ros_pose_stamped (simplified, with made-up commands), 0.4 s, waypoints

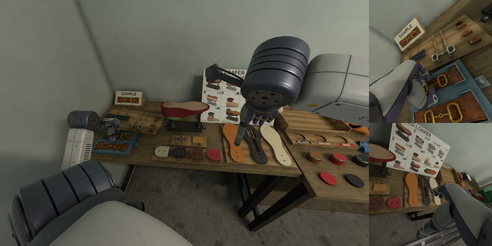R 443 83 263, 0 0 -100, 100 0 0, 96, tips 15 -12 123, 21 106 124, 4 106 125, -13 107 122, -28 104 102. L 276 616 27, 0 1 -100, -78 -63 -1, 8, tips 17 -31 106, 18 -63 108, 6 -44 74, -10 -40 66, -21 -39 59. Base. Head 38 42. Camera 116 52 532, 59 46 -66, 61 -79 0
right_pose: {position: {x: 0.4433, y: 0.0834, z: 0.2626}, orientation: {x: -0.707, y: -0.707, z: 0.000, w: 0.000}}
right_gripper: {position: 0.0960}
right_thumb: {thumb_x: 0.0149, thumb_y: -0.0120, thumb_z: 0.1231}
right_index: {index_x: 0.0211, index_y: 0.1056, index_z: 0.1242}
right_middle: {middle_x: 0.0039, middle_y: 0.1063, middle_z: 0.1253}
right_ring: {ring_x: -0.0126, ring_y: 0.1067, ring_z: 0.1216}
right_little: {little_x: -0.0282, little_y: 0.1043, little_z: 0.1022}
left_pose: {position: {x: 0.2758, y: 0.6162, z: 0.0267}, orientation: {x: -0.902, y: 0.432, z: 0.001, w: 0.004}}
left_gripper: {position: 0.0075}
left_thumb: {thumb_x: 0.0172, thumb_y: -0.0309, thumb_z: 0.1063}
left_index: {index_x: 0.0178, index_y: -0.0632, index_z: 0.1080}
left_middle: {middle_x: 0.0062, middle_y: -0.0436, middle_z: 0.0740}
left_ring: {ring_x: -0.0100, ring_y: -0.0401, ring_z: 0.0661}
left_little: {little_x: -0.0213, little_y: -0.0395, little_z: 0.0591}
base: {forward: 0.0000, left: 0.0000, turn_left: 0.000}
head: {pan: 0.662, tilt: 0.725}

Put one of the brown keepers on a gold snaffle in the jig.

right_pose: {position: {x: 0.4432, y: 0.0835, z: 0.2626}, orientation: {x: -0.707, y: -0.707, z: 0.000, w: 0.000}}
left_pose: {position: {x: 0.2764, y: 0.6155, z: 0.0193}, orientation: {x: -0.904, y: 0.428, z: 0.001, w: 0.004}}
left_gripper: {position: 0.0074}
left_thumb: {thumb_x: 0.0172, thumb_y: -0.0307, thumb_z: 0.1063}
left_index: {index_x: 0.0173, index_y: -0.0626, index_z: 0.1079}
left_middle: {middle_x: 0.0061, middle_y: -0.0436, middle_z: 0.0741}
left_ring: {ring_x: -0.0101, ring_y: -0.0400, ring_z: 0.0656}
left_little: {little_x: -0.0217, little_y: -0.0395, little_z: 0.0584}
base: {forward: 0.0001, left: 0.0000, turn_left: 0.000}
